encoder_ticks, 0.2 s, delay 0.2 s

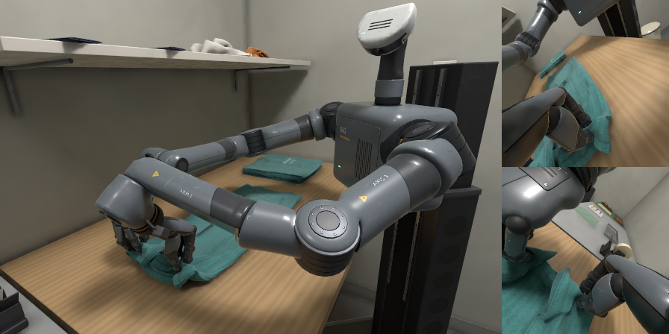R joints 69 28 -58 69 71 -57 0, 708 19 853, 0 0 -100, 65 76 0, 2, tips 16 34 124, 24 51 125, 6 53 125, -13 48 122. L joints 62 36 -41 70 102 -103 -85, 587 114 854, -1 0 -100, 64 76 -1, 3, tips 15 -31 123, 24 -50 125, 6 -51 125, -13 -49 121. Torso joints 552. Base. Camera 499 672 1251, -13 -94 -31, -99 14 -3
2837,2370,1390,2835,2861,1402,2048,2,16,34,124,24,51,125,6,53,125,-13,48,122,2752,2456,1582,2850,3208,876,1078,3,15,-31,123,24,-50,125,6,-51,125,-13,-49,121,552,0,0,2048

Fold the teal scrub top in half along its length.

2842,2391,1389,2861,2871,1392,2058,0,23,76,102,22,26,112,6,39,118,-12,47,121,2754,2460,1588,2868,3216,871,1098,0,22,-73,103,22,-25,111,6,-36,117,-12,-47,121,553,0,0,2048
